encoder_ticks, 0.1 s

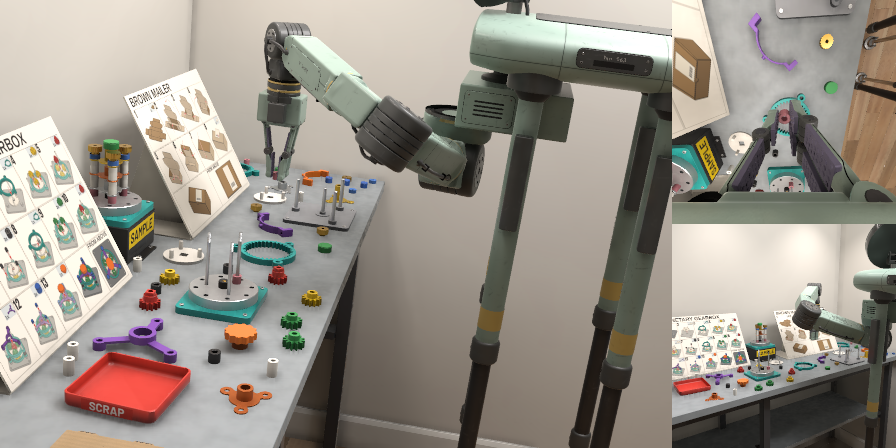R joints -82 106 63 125 61 102 40, 553 87 155, 0 0 -100, -100 -1 0, 13. Torso joints 576. Base. Camera 124 1693 600, 18 -93 -31, -97 -22 10
1112,3255,2759,3468,2737,3204,2503,13,576,0,0,2048

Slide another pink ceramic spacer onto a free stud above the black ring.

1027,3264,2775,3439,2748,3204,2616,9,575,0,0,2048
